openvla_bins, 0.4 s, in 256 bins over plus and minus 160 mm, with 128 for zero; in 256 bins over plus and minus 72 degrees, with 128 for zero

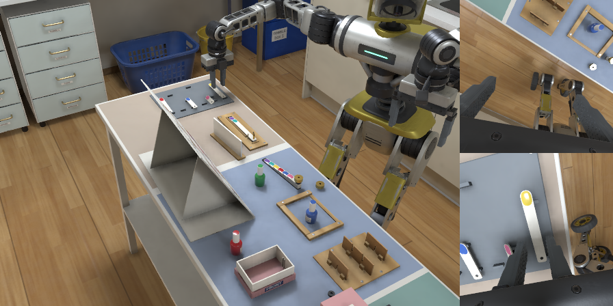R -44 -261 1836, 1 79 61, 87 -30 38, 28. L 432 -52 1134, 1 80 61, -73 -41 54, 110. Base. Camera 950, -1 -80 -61

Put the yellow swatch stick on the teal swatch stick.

129 132 132 128 128 128 65 128 128 128 128 128 128 255 128 128 128
